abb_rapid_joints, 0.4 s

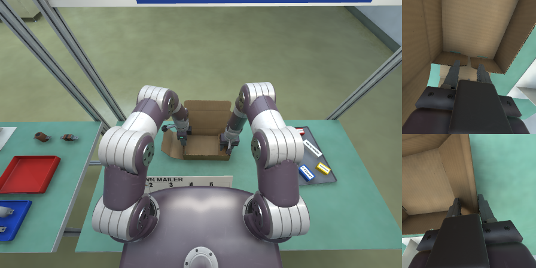R joints -6 54 26 89 16 10 -9, 434 -143 54, 1 5 -100, -2 -100 -5, 42. L joints -13 47 37 70 0 26 -78, 470 94 85, -1 1 -100, -100 2 1, 43. Torso joints 887. Base. Head 0 58. Camera 7 -2 888, 53 0 -85, 0 -100 0
T_ROB_R: MoveAbsJ [-5.6,54.0,26.1,89.4,16.0,10.1,-8.9], vmax, fine, tool0;
T_ROB_R: g_MoveTo 42.0;
T_ROB_L: MoveAbsJ [-12.8,47.3,37.3,70.1,-0.2,26.2,-78.2], vmax, fine, tool0;
T_ROB_L: g_MoveTo 42.5;
Set_torso [886.8];
Set_base [0.0,0.0,0.0];
Set_head [0.1,58.1];

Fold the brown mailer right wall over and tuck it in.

T_ROB_R: MoveAbsJ [-6.3,55.3,24.9,89.3,13.5,9.9,-5.8], vmax, fine, tool0;
T_ROB_R: g_MoveTo 40.2;
T_ROB_L: MoveAbsJ [-12.6,48.9,37.2,69.0,0.3,26.1,-78.9], vmax, fine, tool0;
T_ROB_L: g_MoveTo 44.4;
Set_torso [885.8];
Set_head [0.0,58.0];
